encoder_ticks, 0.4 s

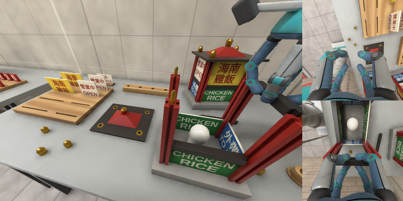R joints 100 51 -90 124 -82 73 -46, 350 -132 223, 0 -2 -100, 72 -69 1, 21, tips 0 -17 123, 17 0 122, 0 18 122, -18 0 123. L joints 84 116 -69 138 -66 87 76, 263 400 318, -1 -1 -100, 83 56 -1, 36, tips 0 25 123, 25 0 123, 0 -25 123, -25 0 123. Torso joints 418. Base. Head 15 35. Camera 162 23 307, 79 21 -57, 26 -97 0
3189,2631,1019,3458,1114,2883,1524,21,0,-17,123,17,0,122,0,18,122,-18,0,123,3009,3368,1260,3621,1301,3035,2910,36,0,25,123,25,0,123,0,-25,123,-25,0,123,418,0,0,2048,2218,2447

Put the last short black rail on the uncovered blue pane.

3182,2627,1014,3457,1102,2879,1528,6,0,-8,118,6,-1,117,-2,7,116,-4,-1,117,3009,3368,1260,3621,1301,3035,2910,36,0,25,123,25,0,123,0,-25,123,-25,0,123,418,0,0,2048,2217,2447
